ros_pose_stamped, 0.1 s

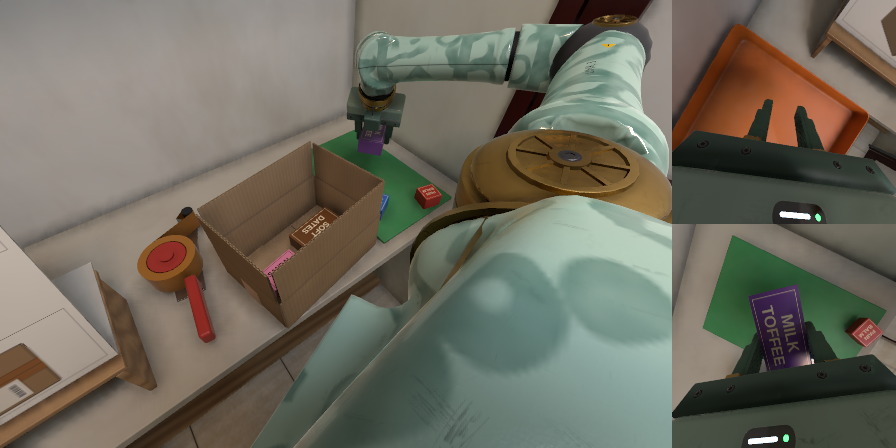R 358 -616 146, 13 -34 -93, -95 -31 -2, 55. L 390 459 183, 43 -1 -90, 0 -100 1, 32. Base. Head -57 50. Camera 109 -65 545, 34 -54 -77, -84 -54 0
right_pose: {position: {x: 0.3582, y: -0.6157, z: 0.1461}, orientation: {x: 0.795, y: -0.577, z: 0.155, w: 0.100}}
right_gripper: {position: 0.0549}
left_pose: {position: {x: 0.3897, y: 0.4590, z: 0.1830}, orientation: {x: 0.976, y: 0.000, z: 0.218, w: 0.003}}
left_gripper: {position: 0.0319}
base: {forward: 0.0000, left: 0.0000, turn_left: 0.000}
head: {pan: -1.001, tilt: 0.879}

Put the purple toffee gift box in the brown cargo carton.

right_pose: {position: {x: 0.3505, y: -0.5913, z: 0.2039}, orientation: {x: 0.759, y: -0.621, z: 0.168, w: 0.097}}
right_gripper: {position: 0.0490}
left_pose: {position: {x: 0.3897, y: 0.4591, z: 0.1835}, orientation: {x: 0.976, y: 0.000, z: 0.218, w: 0.003}}
base: {forward: 0.0000, left: -0.0001, turn_left: 0.000}
head: {pan: -0.999, tilt: 0.879}
